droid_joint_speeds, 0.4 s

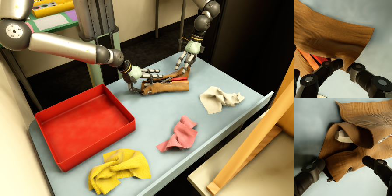R joints 36 38 -94 102 -18 -30 47, 348 -3 38, 18 51 -84, 29 79 54, 58, tips 0 -38 145, 23 101 131, 0 38 147, -23 102 130. L joints -2 42 -16 97 -71 -32 13, 375 270 51, 6 -31 -95, -17 93 -32, 0, tips 0 10 146, 23 -78 145, 0 -7 148, -23 -78 145. Torso joints 915. Base. Camera 974 -440 714, -58 41 -70, 60 80 -2

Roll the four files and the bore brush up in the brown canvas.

[0.00, 0.00, 0.00, 0.00, 0.00, 0.00, 0.00, 0.46, 0.000, -0.006, -0.001, 0.000, 0.000, 0.000, 0.000, 0.000, 0.000, 0.000, 0.000, 0.000, 0.00, 0.00, 0.00, -0.01, 0.00, 0.01, -0.01, 1.00, 0.000, 0.000, 0.000, 0.000, 0.000, 0.000, 0.000, 0.000, 0.000, 0.000, 0.000, 0.000, 0.000, 0.000, 0.000, 0.000]
